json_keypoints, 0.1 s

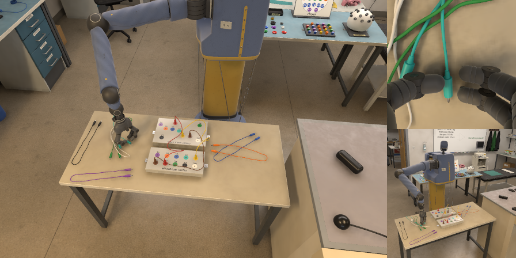R 648 -641 8, 6 6 -100, -76 66 0, 16, tips 0 -20 159, 15 18 160, -15 19 160. Base. Camera 1591 -226 1249, -64 -1 -77, -2 100 0
{"arm": {"points": [641.0, -648.5, 127.9, 661.3, -653.2, 8.3, 633.9, -629.4, 8.2], "thumb": [0.0, -20.2, 158.7], "index": [15.2, 18.4, 160.3], "middle": [-15.2, 18.9, 160.0]}, "base": [0.0, 0.0, 0.000]}

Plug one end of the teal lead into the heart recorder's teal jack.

{"arm": {"points": [638.1, -654.6, 122.6, 660.9, -655.1, 3.4, 633.5, -631.3, 3.6], "thumb": [0.0, -20.6, 159.0], "middle": [-15.2, 18.8, 160.1]}, "base": [0.1, 0.0, 0.001]}
